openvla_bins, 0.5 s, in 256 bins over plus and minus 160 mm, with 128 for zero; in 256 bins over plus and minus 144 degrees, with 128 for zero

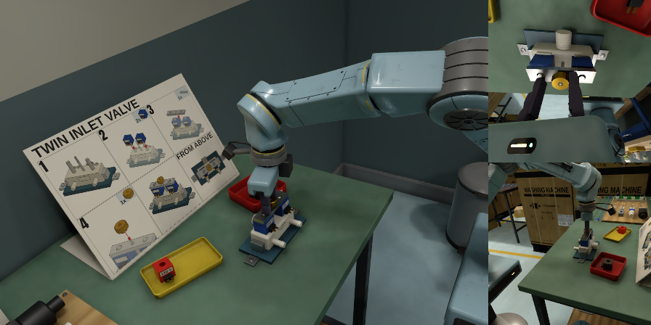R 57 67 825, 10 84 53, 31 -54 78, 38. Base. Camera 603, -11 -84 -53

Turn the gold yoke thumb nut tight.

126 85 113 128 128 128 252 128 128 128
